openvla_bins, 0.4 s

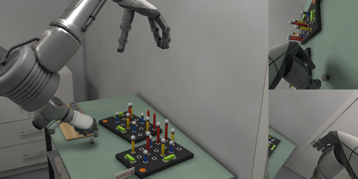R 18 -120 959, 0 93 36, 92 -14 37, 104, tips 9 -10 133, 25 112 135, 7 113 135, -11 113 131. L -194 198 1554, 14 51 85, -97 -8 21, 17, tips 15 -27 135, 16 -74 136, 7 -47 80, -11 -43 71. Base. Camera 792, 0 -93 -36

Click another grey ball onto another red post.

128 128 128 128 128 128 255 128 128 128 128 128 128 128 128 128 128 128 128 129 125 129 106 113 121 22 129 121 126 129 133 126 128 128 128 128 128 128 128 128 128
